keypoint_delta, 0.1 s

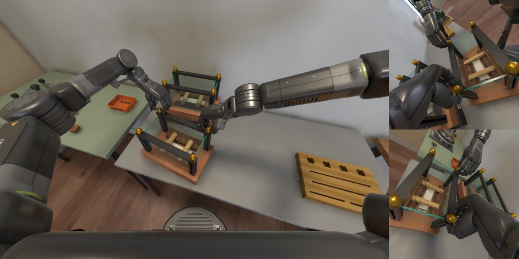R 59 436 346, 0 100 -1, -75 1 66, 31, tips 15 23 124, 21 70 126, 4 70 125, -13 70 121, -27 72 109. L -164 436 465, 1 100 -1, -95 1 31, 31, tips 15 -24 124, 21 -70 125, 4 -70 126, -13 -70 121, -28 -72 109. Base. Head 0 51. Camera 652, 0 79 62, 100 0 0

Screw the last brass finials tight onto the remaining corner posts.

R499499501511500507491500494t500500500i500500500m500500500r500500500l500500500 L500500500504500499495500502t500500500i500500500m500500500r500500500l500500500 B500500500 E501500
